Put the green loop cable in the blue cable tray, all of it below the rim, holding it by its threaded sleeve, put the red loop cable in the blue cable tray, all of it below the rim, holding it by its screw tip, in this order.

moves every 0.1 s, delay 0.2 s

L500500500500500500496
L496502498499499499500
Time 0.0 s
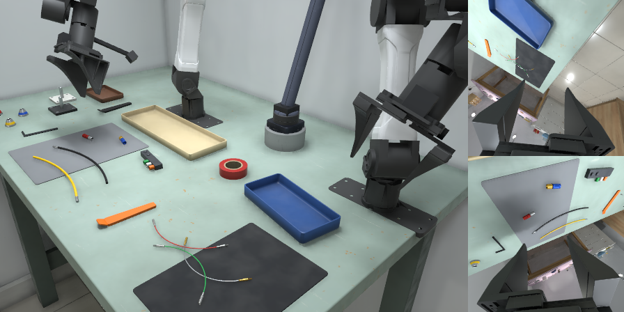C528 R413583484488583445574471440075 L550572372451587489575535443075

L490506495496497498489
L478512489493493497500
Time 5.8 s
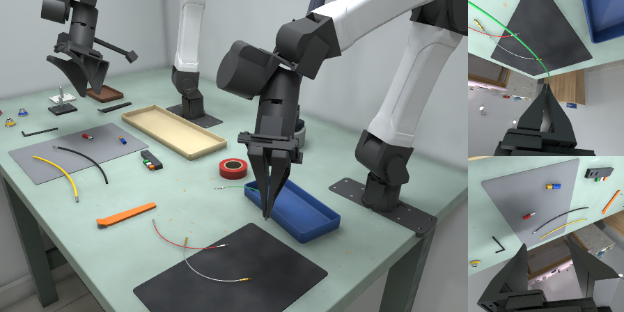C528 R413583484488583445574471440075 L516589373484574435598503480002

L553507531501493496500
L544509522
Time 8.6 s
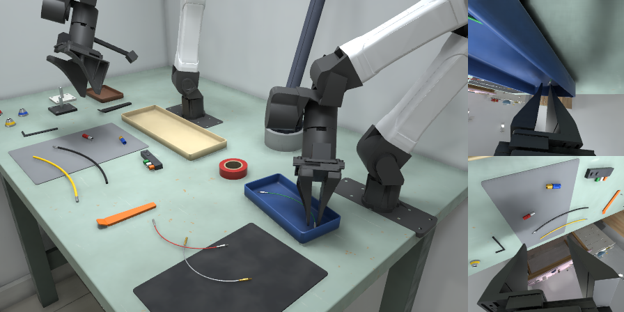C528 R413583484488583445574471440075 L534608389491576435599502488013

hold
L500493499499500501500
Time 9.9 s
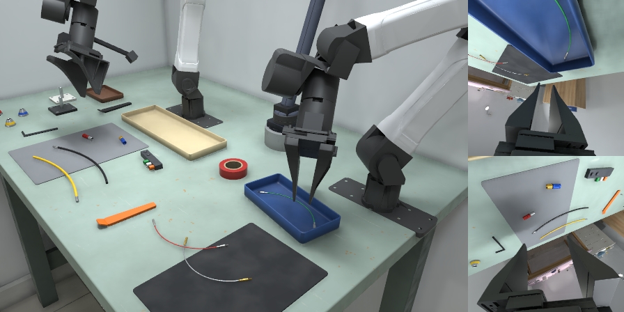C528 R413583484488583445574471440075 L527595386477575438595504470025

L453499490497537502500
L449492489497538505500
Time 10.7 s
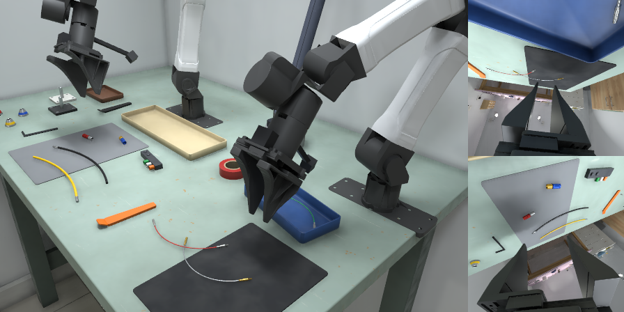C528 R413583484488583445574471440075 L507598380449576459564501423028

L464504495497530506500
L477513499498524503500
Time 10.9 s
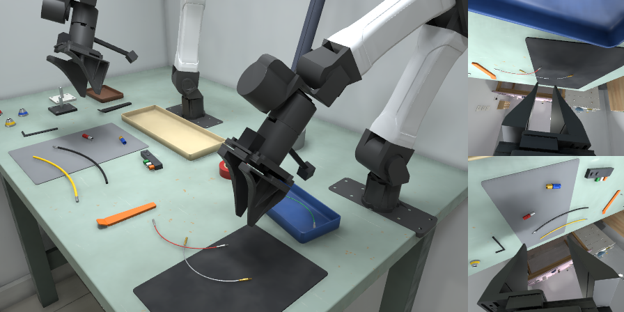C528 R413583484488583445574471440075 L502598378442574467552502415028

L486514501
L491512501499511502500
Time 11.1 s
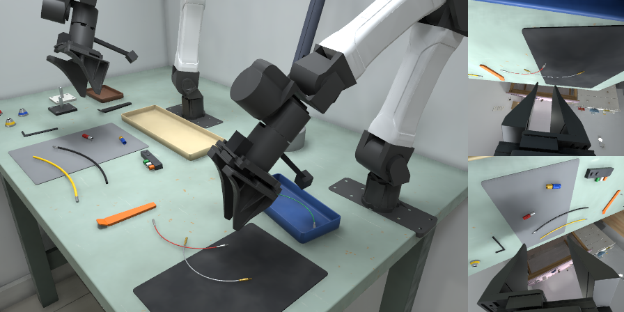C528 R413583484488583445574471440075 L497600377437574474540502409028

L495510501
hold
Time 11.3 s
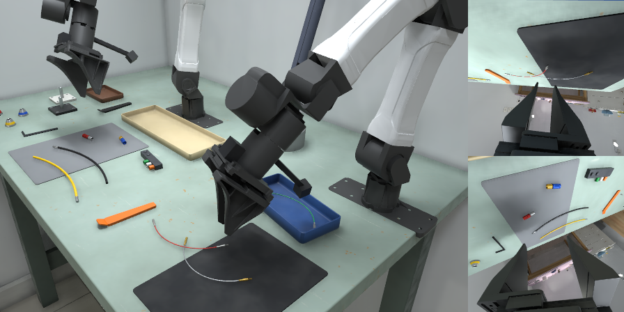C528 R413583484488583445574471440075 L495601377435573479533502406028

hold
hold
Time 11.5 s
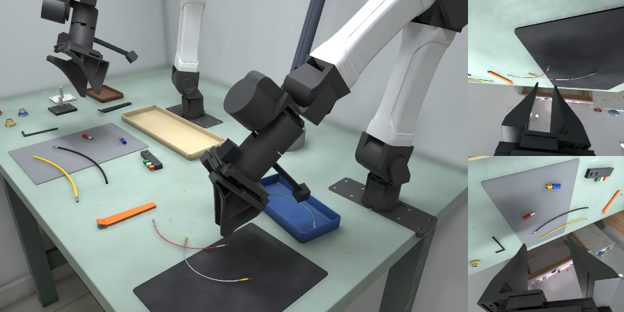C528 R413583484488583445574471440075 L495602378434573481531502405028

hold
L502510500
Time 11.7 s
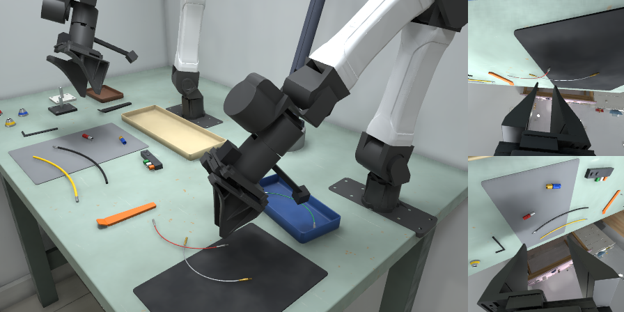C528 R413583484488583445574471440075 L494602378434572481530502405028

L504515501501501498500
L505521501
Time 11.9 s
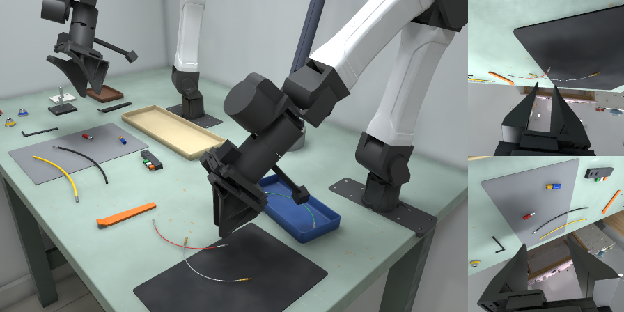C528 R413583484488583445574471440075 L494602378433572481530502405028

L504524501
L503523500
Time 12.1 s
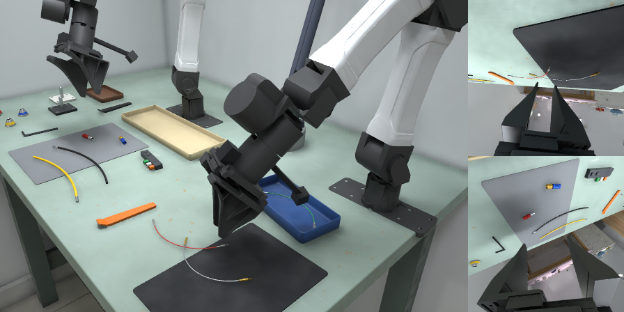C528 R413583484488583445574471440075 L494604378434572481530502405028

L501520499
L499516499
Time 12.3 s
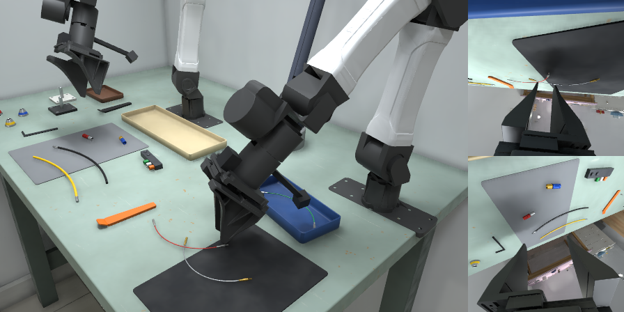C528 R413583484488583445574471440075 L495607378435574482530502404028

L499512499500501501496
L505517501501500498500
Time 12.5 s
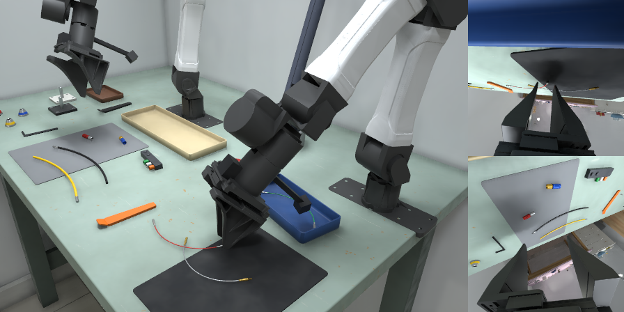C528 R413583484488583445574471440075 L496610379436574482530503404028

L511522503502499494473
L513523504
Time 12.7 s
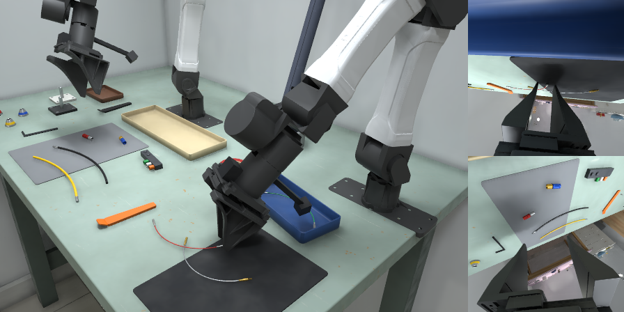C528 R413583484488583445574471440075 L496610379435574483529503404025

hold
hold
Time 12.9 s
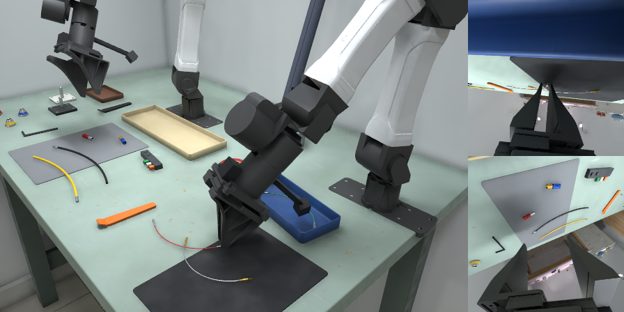C528 R413583484488583445574471440075 L495610379434573482529503404002

hold
hold
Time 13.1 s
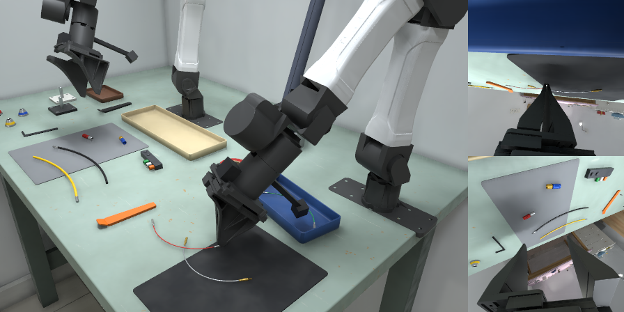C528 R413583484488583445574471440075 L494610378434573482529503404002

L508504501501499496500
L499487496499499500500
L498476495498499501500
L498465496
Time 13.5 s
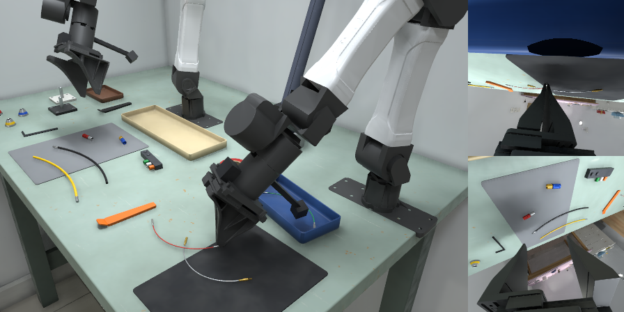C528 R413583484488583445574471440075 L494610378433572482529503404002

L498452496498500502500
L499446498498501502500
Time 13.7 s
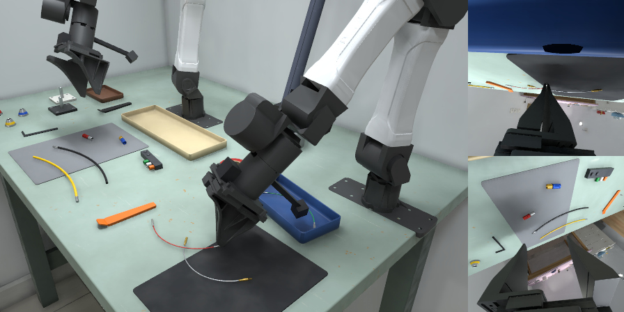C528 R413583484488583445574471440075 L495608378434573482529503404002

L506447503500504501500
L514453508501507498500
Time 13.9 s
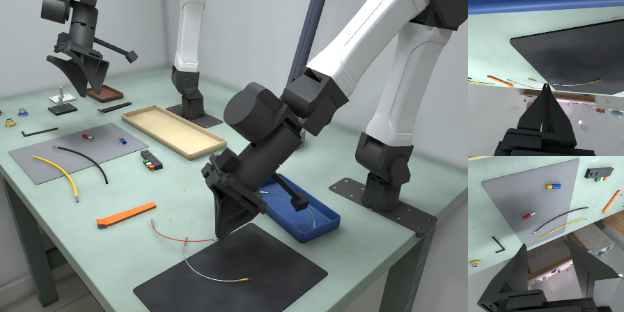C528 R413583484488583445574471440075 L493601377432571481529502404002

L523465511502512497500
L532478514502517495500
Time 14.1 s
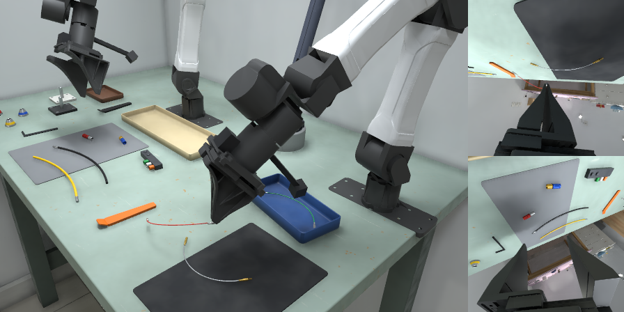C528 R413583484488583445574471440075 L492593377430568480529502404002

L541496517503522494500
L548508522504526493500
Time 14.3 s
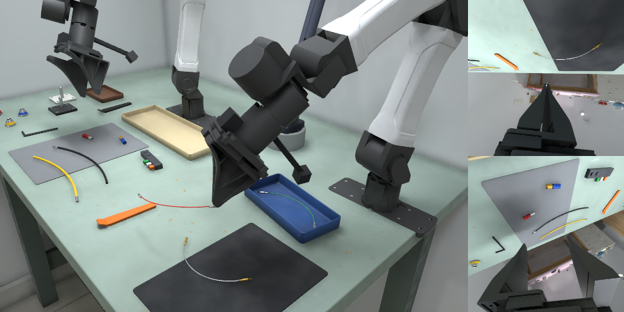C528 R413583484488583445574471440075 L494587377429568483525502403002

L549512524504530494500
L549512526504532495500
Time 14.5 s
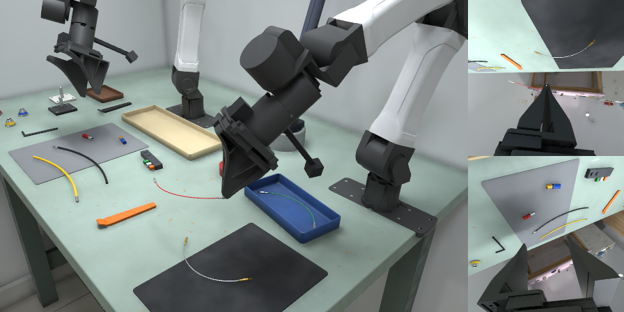C528 R413583484488583445574471440075 L500585378429570488518501402002

L545505524502534496500
L540497522501534499500
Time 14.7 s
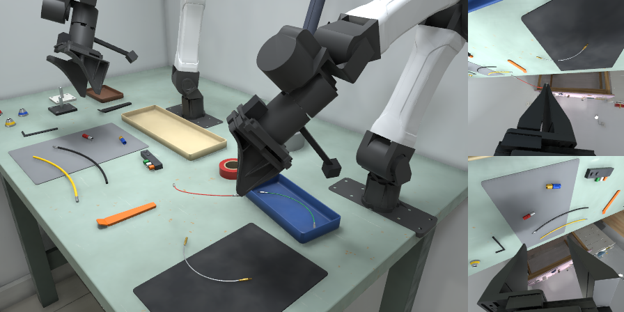C528 R413583484488583445574471440075 L506586379430571496507501400002

L538495521501535500500
L536495520502534501500
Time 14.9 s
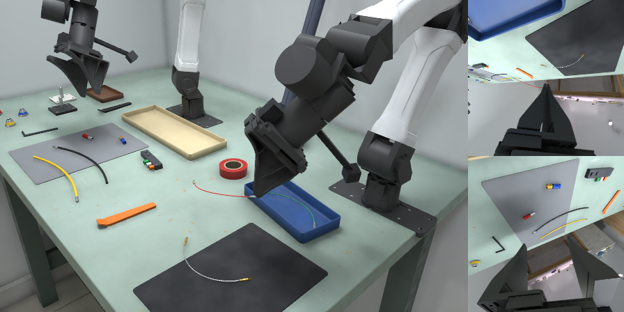C528 R413583484488583445574471440075 L512587381432573505495502400002

L534496520502533502500
L532500521503531501500
